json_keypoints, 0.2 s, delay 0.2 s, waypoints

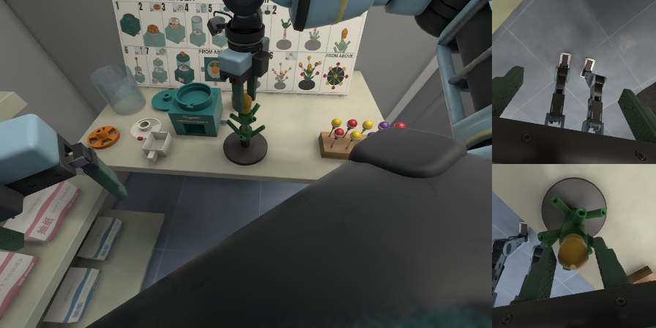R 490 -242 170, -2 0 -100, 44 -90 -1, 44. L 363 104 221, 0 0 -100, 0 -100 0, 110. Base. Camera 168 -39 455, 48 -31 -82, -54 -84 0
{"right": {"points": [492.4, -242.3, 290.4, 476.5, -213.3, 170.8, 504.4, -270.6, 170.1]}, "left": {"points": [363.1, 104.0, 341.1, 363.1, 38.9, 221.1, 363.0, 168.9, 221.1]}, "base": [0.0, 0.0, 0.000]}

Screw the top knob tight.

{"right": {"points": [491.2, -242.1, 290.9, 459.0, -233.5, 171.3, 520.5, -250.2, 170.5]}, "left": {"points": [363.4, 104.5, 341.0, 363.5, 39.4, 221.0, 363.3, 169.4, 221.0]}, "base": [-0.1, 0.0, 0.000]}
